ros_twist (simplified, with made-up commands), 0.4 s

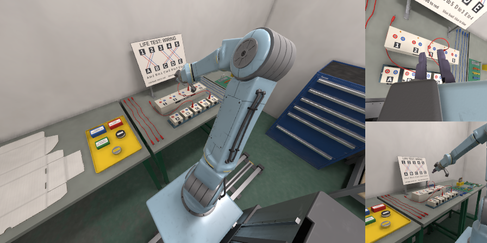R 566 -244 1123, 82 -11 -57, 27 -79 54, 21. Base. Camera 4 138 1498, 54 -40 -74, -60 -80 0

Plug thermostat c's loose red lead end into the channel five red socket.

twist: {linear: {x: 0.066, y: 0.065, z: -0.009}, angular: {x: -0.60, y: 0.19, z: 0.28}}
gripper: {position: 0.021}
cmd_vel: {linear: {x: 0.000, y: 0.000}, angular: {z: 0.000}}
